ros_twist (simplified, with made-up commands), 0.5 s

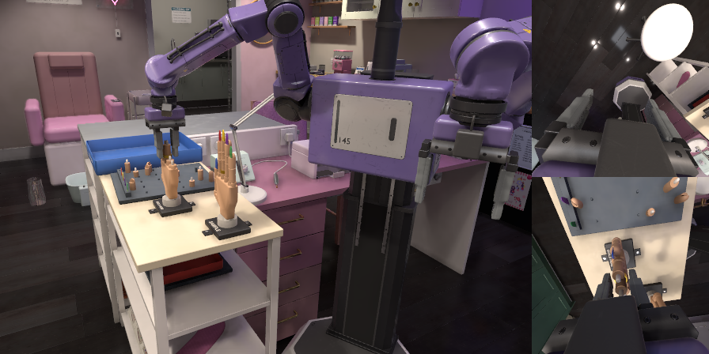R 370 -475 164, 1 0 -100, -86 51 0, 31. L 504 248 244, 0 0 -100, 0 -100 0, 94. Base. Camera 1115 268 475, -81 -47 -35, -51 86 2

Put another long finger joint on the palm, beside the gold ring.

right_twist: {linear: {x: -0.011, y: -0.002, z: 0.078}, angular: {x: 0.00, y: 0.00, z: 0.00}}
right_gripper: {position: 0.030}
left_twist: {linear: {x: 0.000, y: 0.000, z: 0.000}, angular: {x: 0.00, y: 0.00, z: 0.00}}
left_gripper: {position: 0.094}
cmd_vel: {linear: {x: 0.000, y: 0.000}, angular: {z: 0.000}}
